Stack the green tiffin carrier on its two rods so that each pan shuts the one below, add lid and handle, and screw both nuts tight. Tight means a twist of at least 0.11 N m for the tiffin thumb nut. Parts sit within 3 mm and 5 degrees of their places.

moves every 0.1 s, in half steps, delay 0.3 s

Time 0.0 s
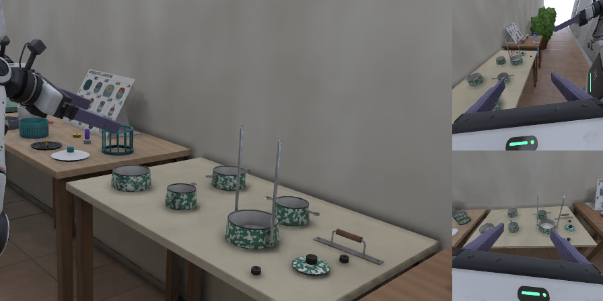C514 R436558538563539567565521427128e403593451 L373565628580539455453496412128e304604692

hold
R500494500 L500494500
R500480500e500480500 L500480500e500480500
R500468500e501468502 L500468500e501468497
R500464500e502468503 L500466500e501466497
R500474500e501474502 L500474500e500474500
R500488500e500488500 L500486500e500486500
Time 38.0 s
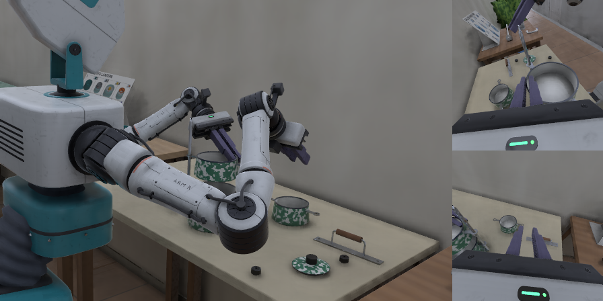C514 R555583563550557565579500439025e515584455 L517602604553553434418511444009e417605636

L499510498
hold
hold
hold
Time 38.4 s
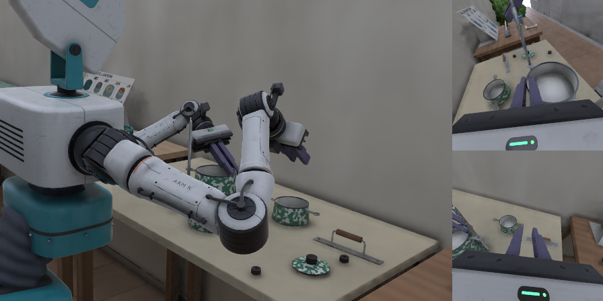C514 R555583563550557565579500439025e515584455 L517609604553553434418511444009e416609634

L500502500500500500515
hold
hold
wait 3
R498508513500496500507 L500482504
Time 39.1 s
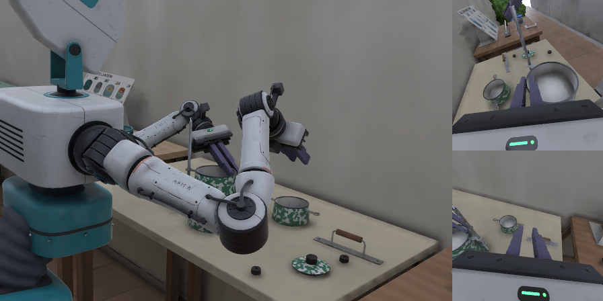C514 R555583563550557565579500439025e515584455 L516609604553553434418512444021e416609634

R496524533499490503500 L499452510
R494540552500484504500 L492440533
R492550568502478503500 L484450566
R491554575502476503500 L476466584500490500500
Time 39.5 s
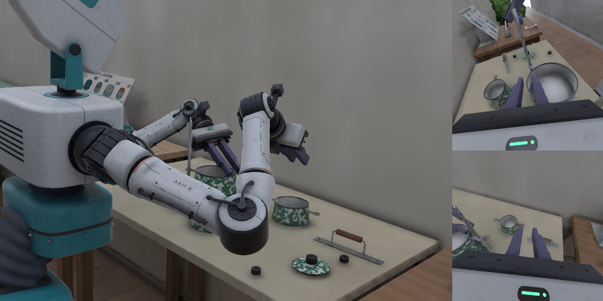C514 R555585566547558567581501442025e516586458 L516604605553553434418511444024e417606635

R492556577502476503500 L474476581498476501500
R490554576502476503500 L471482571497466502500e453520523
R490556576502476503500 L466486567497464502500
R491556575502476503500 L459488564497464502500
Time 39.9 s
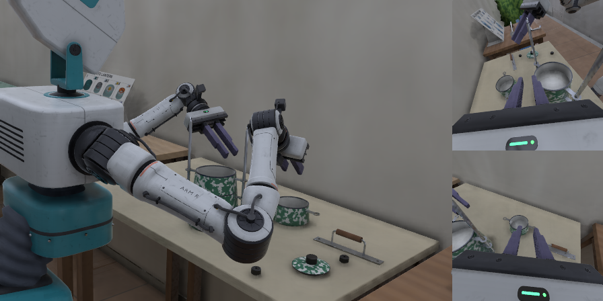C514 R553596580535558574589504455032e518593465 L512596619557553437422511439024e415601640

R491556575503476505500 L452488559497464502500
R490554573503476505500 L447488555498464501500
R489554572502476503500 L446490554498464501500e442522512
R492548565502478503500 L445490552497466502500
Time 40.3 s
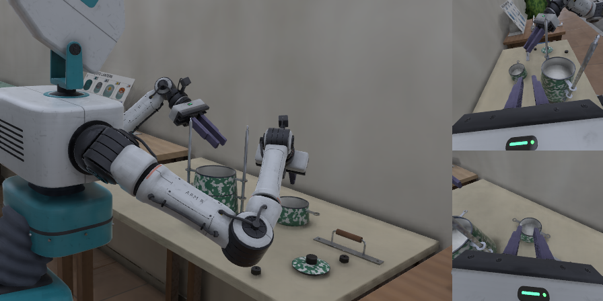C514 R551608597518558579596507473032e519601478 L504593634571553454441508419024e403605646

R493540555502482503500 L443490553497466502500
R494528536501490502500 L443490553498464504500
R498510515 L442490551498464504500
R501500502500500500500 L440490552497466502500e452506505
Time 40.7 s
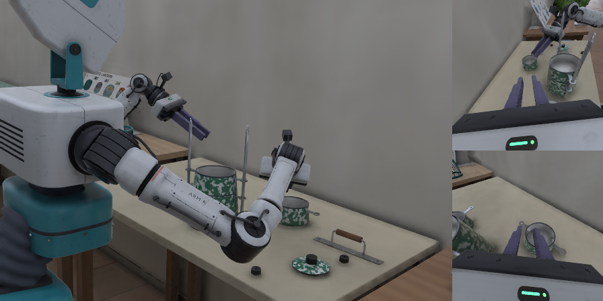C514 R549621614500557582599511492032e519607494 L489590647582553477469506405024e386611649

L440490552497466502500e455504503
L440490552497464502500e455498503
L439490553497464502500e458496504
L439492553498464504500
